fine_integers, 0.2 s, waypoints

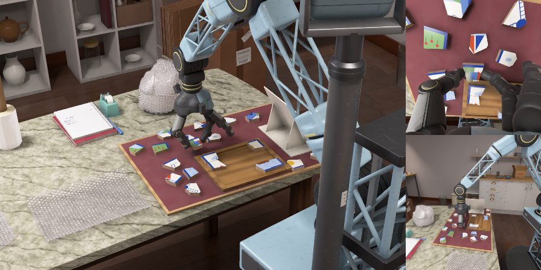R 706 -9 818, 0 -2 -100, -9 -100 2, 35, tips 0 -31 176, 30 109 169, 0 27 178, -30 109 169. Base. Camera -690 913 1878, 70 -48 -53, -57 -82 -2
70605,-897,81843,31147,-1360,49,3466,0,-3085,17632,3034,10925,16867,0,2710,17837,-3034,10920,16868,0,0,0

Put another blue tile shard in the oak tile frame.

68393,-816,82228,30802,2020,145,1982,0,-2697,17564,3034,10964,16794,0,2174,17712,-3034,10944,16888,2,0,-1
